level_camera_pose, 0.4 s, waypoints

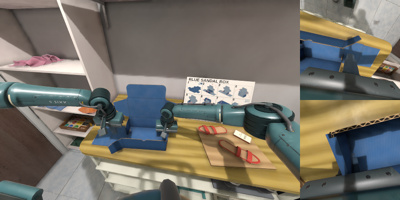R 88 518 358, 1 100 2, -100 0 8, 9. L -170 405 309, 1 99 11, -100 0 8, 0. Base. Head 9 35. Camera 541, 0 58 82, 100 0 0
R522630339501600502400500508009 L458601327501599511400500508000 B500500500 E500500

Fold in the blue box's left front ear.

R538630334501600501401501513000 L472606310500600501401500513000
